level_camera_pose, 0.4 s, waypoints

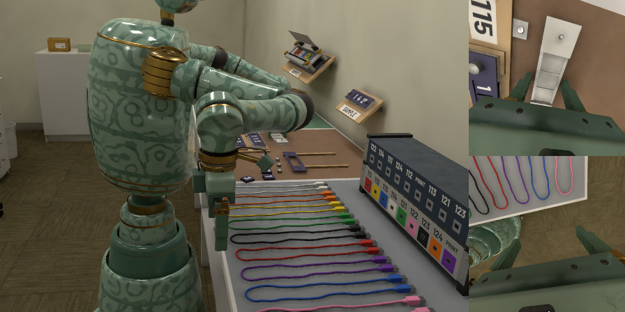R -21 398 702, 0 100 0, 15 0 -99, 110. L 200 541 1757, 0 100 0, 99 0 15, 59. Base. Camera 557, 1 34 94, 100 -3 0
R495600425500600500515500401110 L550635689500600500599500515059 B500500500

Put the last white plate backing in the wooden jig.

L550636689500600500599500514039
